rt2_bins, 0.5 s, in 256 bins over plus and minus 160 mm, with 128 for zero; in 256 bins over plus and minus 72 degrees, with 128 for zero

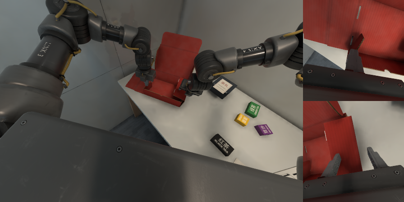R 524 -107 106, 45 2 -89, -17 -98 -11, 70. L 533 148 90, 7 -1 -100, -15 -99 0, 0. Base. Camera 113 14 605, 50 12 -86, 23 -97 0

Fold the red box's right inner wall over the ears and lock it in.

0 128 128 128 128 128 128 92 137 131 136 127 123 126 255 128 128 128
